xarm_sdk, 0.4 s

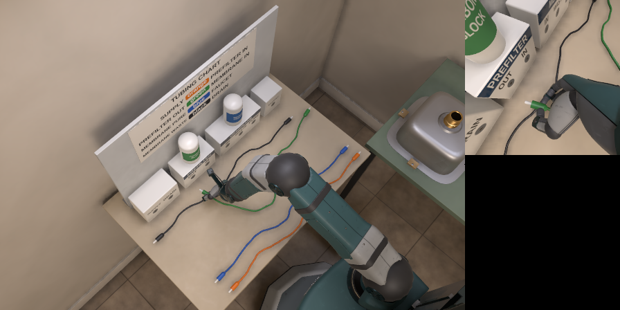R 598 148 823, 32 66 -68, 18 -74 -64, 3, tips 18 33 107, 19 58 108, 6 45 62. Camera 147 403 2287, 32 -26 -91, -62 -79 1
arm.set_servo_cartesian([598.2, 148.5, 822.8, -136.4, -21.3, -5.1])
arm.set_gripper_position(27)
arm.move_thumb(17.6, 33.2, 106.6)
arm.move_index(18.7, 57.5, 107.7)
arm.move_middle(6.4, 45.1, 62.4)

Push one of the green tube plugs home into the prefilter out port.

arm.set_servo_cartesian([634.8, 141.6, 818.8, -135.6, -19.3, -10.2])
arm.set_gripper_position(0)
arm.move_thumb(16.6, 39.2, 103.1)
arm.move_index(20.0, 49.0, 103.1)
arm.move_middle(6.4, 44.5, 63.1)
